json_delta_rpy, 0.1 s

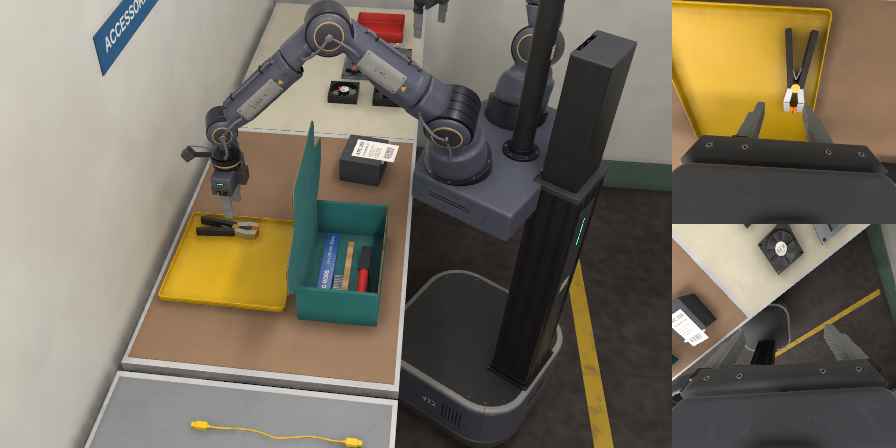R 390 -216 290, 0 0 -100, 0 -100 0, 110. L 431 539 114, 0 0 -100, 48 -88 0, 53. Base. Camera -561 1370 1199, 47 -58 -67, -78 -63 0

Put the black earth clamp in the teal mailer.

{"left": {"position": {"x": 4.5, "y": -5.5, "z": -3.9}, "rotation": {"roll": 0.1, "pitch": 0.1, "yaw": 0.6}}}
